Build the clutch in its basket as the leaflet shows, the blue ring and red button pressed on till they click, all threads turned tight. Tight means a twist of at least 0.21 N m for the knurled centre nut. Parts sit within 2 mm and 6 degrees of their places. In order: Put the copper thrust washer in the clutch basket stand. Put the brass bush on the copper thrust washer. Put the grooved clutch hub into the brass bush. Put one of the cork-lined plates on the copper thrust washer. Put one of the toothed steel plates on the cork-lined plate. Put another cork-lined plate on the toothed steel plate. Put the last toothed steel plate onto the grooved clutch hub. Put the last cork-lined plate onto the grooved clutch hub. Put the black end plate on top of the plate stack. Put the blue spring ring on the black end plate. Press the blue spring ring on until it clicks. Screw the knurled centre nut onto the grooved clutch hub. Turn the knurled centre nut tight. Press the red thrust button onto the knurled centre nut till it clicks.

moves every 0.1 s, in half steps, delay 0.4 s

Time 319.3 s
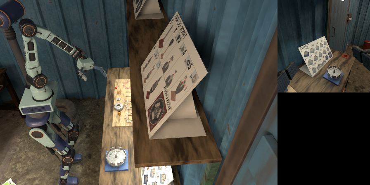C540 R424719547559519421426472438138e328643574

hold
B505501500
B517504500
B532508500
B545511500
B551512500
B551512500
B545510500
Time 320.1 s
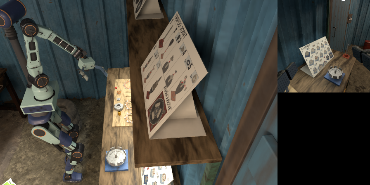C540 R433719551559519421426472438138e335643576

B534508500
B518504500
hold
hold
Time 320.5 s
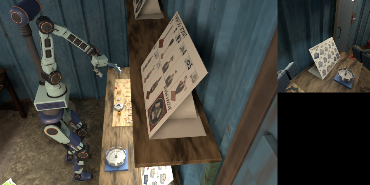C540 R454719559558519421426472438138e356643585

hold
hold
hold
hold
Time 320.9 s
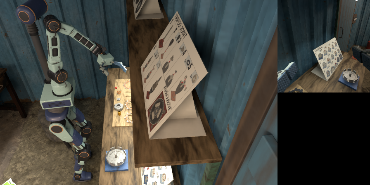C540 R456719559558519421426472439138e360643586

R504516509504496507460
R512534521510492515460
R518550531514490522460
R522566541520488527460
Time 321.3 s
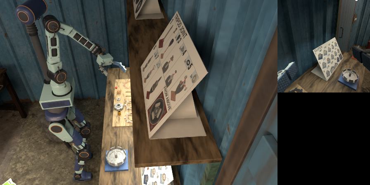C540 R456719559559519421426472438138e360643586

R524576551524484530460
R525582556525482531460
R523584557526480533469
R523588561526480533500
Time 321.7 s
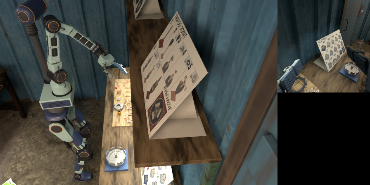C540 R459730566560536428435469430104e361643588

R522588562527480530500
R520588566528478527500
R516586568526478526500
R510586570524478522500
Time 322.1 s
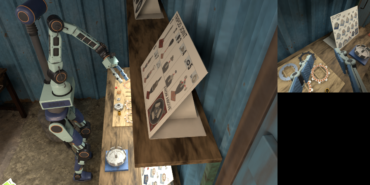C540 R465751580556565448455470416058e366645591

R506586575524476518500
R499582575520476513500
R489576579515472509500
R481570580512470504500
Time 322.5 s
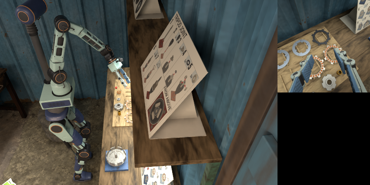C540 R469767593550580467472479406058e376648596

R474554570508470502500e502518554
R471536555504472499500e485514558
R474530551502474499500e471520572
R470530541502476503500e454532597
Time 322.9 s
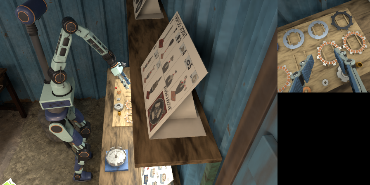C540 R467784610548587487493489401058e384653603

R472522538501476504500e447536597
R476512537502474503500e458528571
R475516535502472506500e479518538
R471522540504468509500e500510514
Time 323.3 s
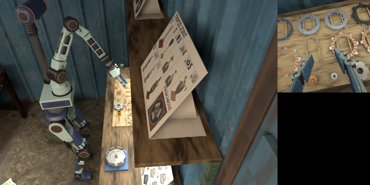C540 R461792621548587499512492401058e378658620

R468524542504466514500e519502492
R474520534504470514500e526500485
R484512523504478509500
R492506510503490505500
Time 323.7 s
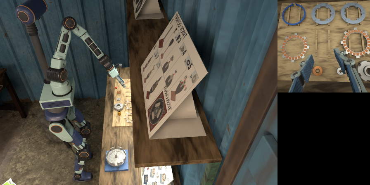C540 R455796630543590510534494406058e373663630

R497502502
hold
hold
R496514498
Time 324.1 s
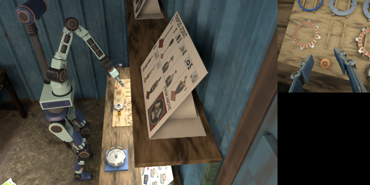C540 R451799635534592519549500413058e376663628

R491530497
R484544498500498500500
R480550499
R482552498
R486550497
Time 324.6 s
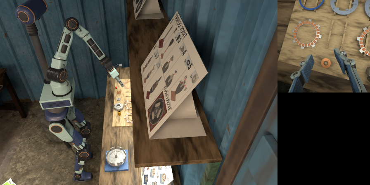C540 R451801635534592519549500413058e377665630

R492544498
R496538498
R497532499
R499526498
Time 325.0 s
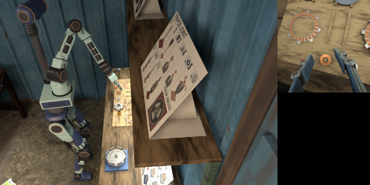C540 R447813635534592519549500413058e379675640

R500514500
hold
hold
R500500500498500501466
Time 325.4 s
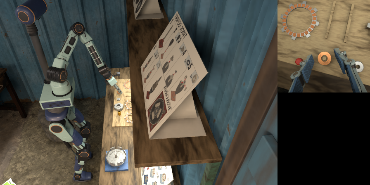C540 R446820634534592520549500413058e380682646

hold
hold
hold
hold
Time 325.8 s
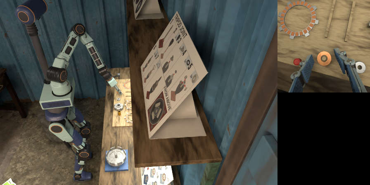C540 R446821634534592519549500413058e381683646

hold
hold
hold
R500480500
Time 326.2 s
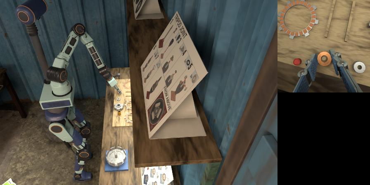C540 R446821634534592519549500413034e381683646

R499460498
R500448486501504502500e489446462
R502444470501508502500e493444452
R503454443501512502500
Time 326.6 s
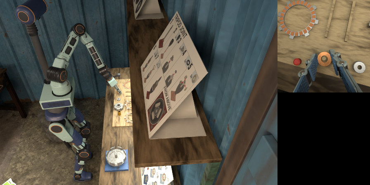C540 R446818635534592519549500413034e380681645

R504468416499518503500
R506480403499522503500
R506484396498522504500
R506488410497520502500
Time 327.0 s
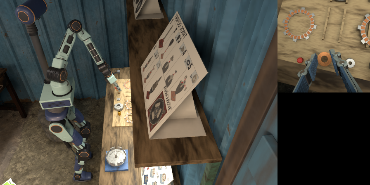C540 R446807625534592517543501410035e379669635

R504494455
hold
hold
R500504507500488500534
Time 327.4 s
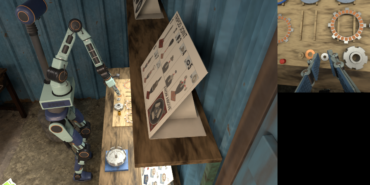C540 R447804607535593512530501405024e384665626

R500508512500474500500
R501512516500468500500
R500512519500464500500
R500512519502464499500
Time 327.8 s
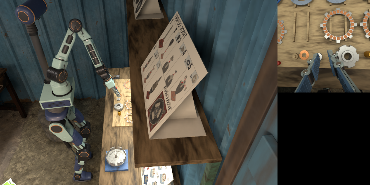C540 R447805606534593513535500406031e385665626

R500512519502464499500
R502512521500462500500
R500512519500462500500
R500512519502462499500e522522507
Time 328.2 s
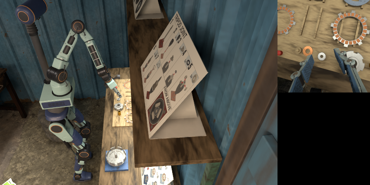C540 R447807610531593521555500417058e389669628

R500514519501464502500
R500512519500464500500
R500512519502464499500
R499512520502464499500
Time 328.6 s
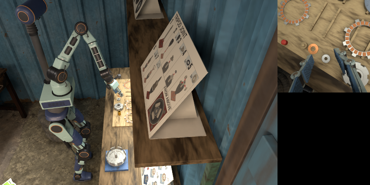C540 R447810614523593530579500439058e393673629

R500512519500464500500
R500512519500464500500
R500512519500464500500e515522509
R500512519500464500500e515524509
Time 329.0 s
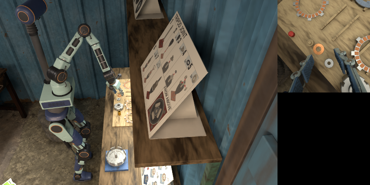C540 R448812618515593535592500460058e398677629

R500512519502462499500e513522506
R499512517502464499500
R499512517500466500500
R499510517500468500500
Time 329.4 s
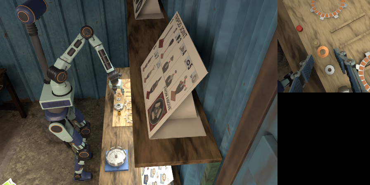C540 R448815623503593538600500491058e401681631

R500508514500474500500
R502504506500486500500
R501502502
hold
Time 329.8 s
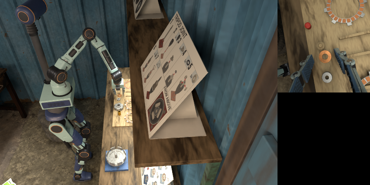C540 R448817626495592538599500514058e404686632

hold
R499508498
R499518498502502499500
R500522500
R499520498
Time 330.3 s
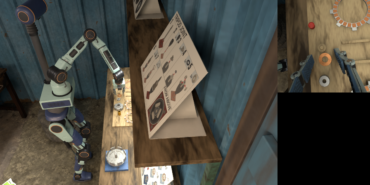C540 R448818627492592537598500520058e404687632

hold
R500508500498500501466
hold
hold
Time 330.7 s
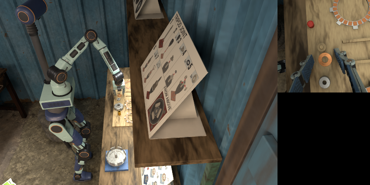C540 R448822627493592538598500519058e406689632

hold
hold
hold
hold
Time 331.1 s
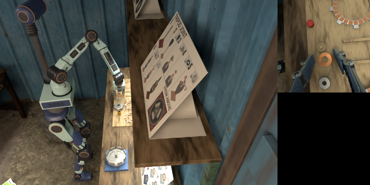C540 R448822627492592538598500519044e406689632

hold
R500488500
R501468497500502500500e483476499
R500448486500506500500e476464497
R500442471500512500500
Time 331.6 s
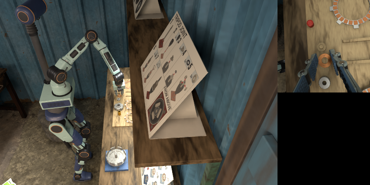C540 R448821627492592538598500519035e406689632

R504452447500522500500
R504468426498532501500
R505478413498536501500
R505484413497536502500e511486473
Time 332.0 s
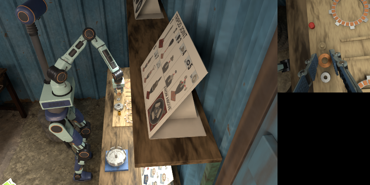C540 R448811622496592538599500512035e402682630

R504486416496536501500e511492476
R503486414497536499500e511490473
R503484414498536501500e514492470
R504484411498536501500e515492468
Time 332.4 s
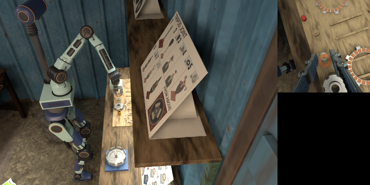C540 R448806604505593537599500485035e404677623

R505486413497538502500e515494468
R504486416498536501500e515496471
R505484413497536499500e515498468
R505486413497536499500e515498468
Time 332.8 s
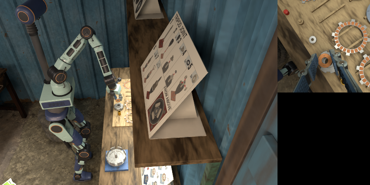C540 R449803587514593533592500462035e407675616

R504486416498536501500e517500467
R504484411498538501500e517502467
R503486414500536500500e519504466
R504486416499536498500e517504467
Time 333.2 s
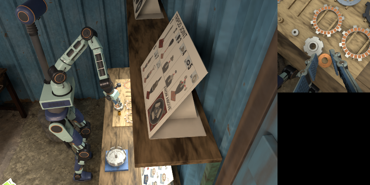C540 R450799566523594526576500435035e410674609

R505484413499538498500e517504467
R503484414498536501500e515506468
R503486414498536501500e515508468
R504484411499536498500e516510466
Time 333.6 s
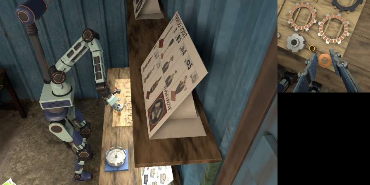C540 R450796547529594519555500416035e414674601

R503484414499536498500
R503486414499538498500
R502486412499538498500
R502484412499536498500e517516467
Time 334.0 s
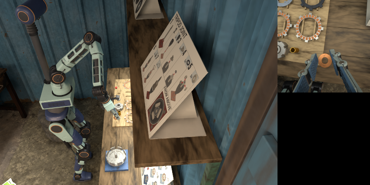C540 R451793530533594512533500406035e418676593

R503484414499536498500
R505484413499538498500
R505484413499536498500
R502484412499536498500
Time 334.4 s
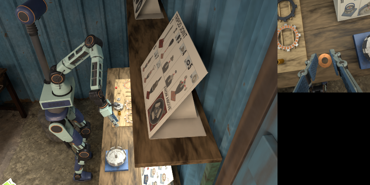C540 R451789509536593501502500400035e421679585

R503486414498538497500e515524468
R505484413498538497500e516526470
R505484413498536497500e514526467
R502488415496536498500
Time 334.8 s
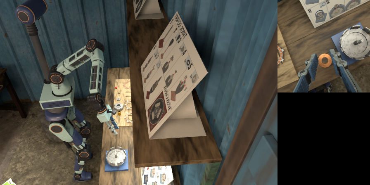C540 R452786490535593491475500403035e424682577

R502506427496532498500
R502524441499526498500
R502536467499514498500
R501534490
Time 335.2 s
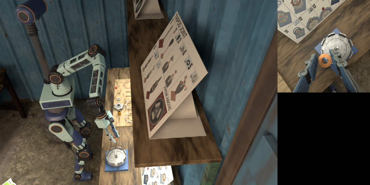C540 R452783473533593482452500412035e427688569

R498520501
hold
hold
R504504499
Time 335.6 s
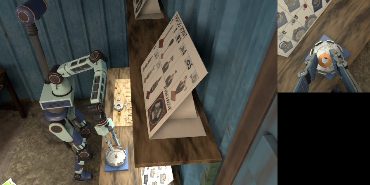C540 R452790465531592477442500419035e429694564

R505506497
R504508495
R505508497
R505508497
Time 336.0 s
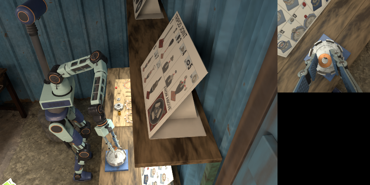C540 R453791465531592477442500419035e429695564

R503510498
R501516497
R501522497
R502528499
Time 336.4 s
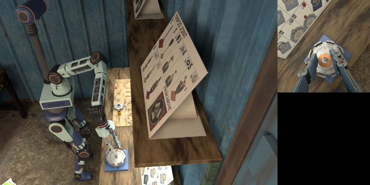C540 R454792464531592477442500419035e430696562

R501534502
R498538501e508524495
R500540500e510528493
R500540500
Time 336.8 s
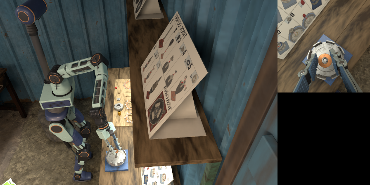C540 R454798464531592477442500419035e431698561

R500538500
R500532500
R500522500
R500512500
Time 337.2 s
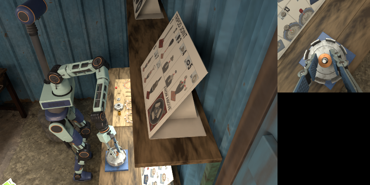C540 R454806464531592477442500419035e432703560

hold
hold
hold
R498498501500500500513
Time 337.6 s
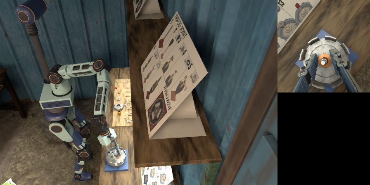C540 R454811464531592477442500419035e433706558

hold
R500500500
hold
hold
hold
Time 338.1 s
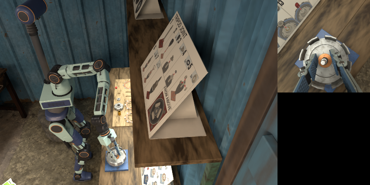C540 R454811464531592477442500419041e433706558

R500480500
R500458500
R499438503
R499432510501502502494
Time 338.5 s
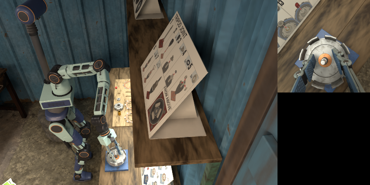C540 R454811464531592477442500419048e433706558

R499434532501504502500e492462546
R498450559501506502500e492464565
R499474582501508502500e492468582
R497498598501510502500e492476589
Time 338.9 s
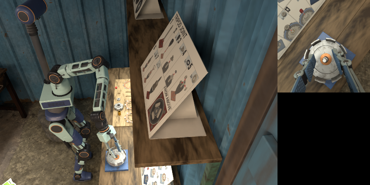C540 R454799464531592477441500419045e431699562

R495510606501510502500e489482596
R495512606503510501500e484486596
R497512605503510501500
R496512603501510502500
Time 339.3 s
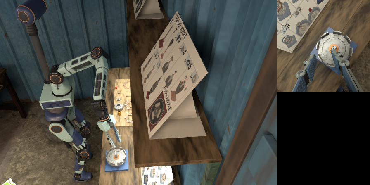C540 R453793484529593475436500423042e429692579

R495512606501512502500
R497512605501512502500e462496592
R497514605501510502500e458500590
R496512603501510502500e452500587
